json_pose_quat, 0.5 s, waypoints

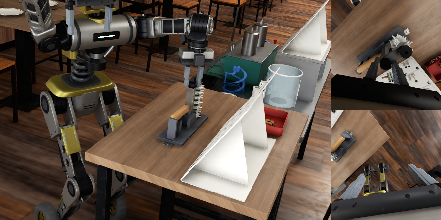R 445 -260 365, 0 0 -100, 0 -100 0, 110. L 531 98 167, 0 0 -100, 36 93 0, 33. Base. Camera 1616 -908 741, -70 58 -42, 60 79 10
{"right": {"position": [0.445, -0.260, 0.365], "rotation": [0.000, -1.000, 0.000, 0.000], "gripper": 0.110}, "left": {"position": [0.531, 0.098, 0.167], "rotation": [0.002, 0.186, 0.983, -0.001], "gripper": 0.033}, "base": [0.000, 0.000, 0.000]}

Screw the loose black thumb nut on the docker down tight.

{"left": {"position": [0.531, 0.099, 0.167], "rotation": [0.002, -0.119, 0.993, 0.000]}}
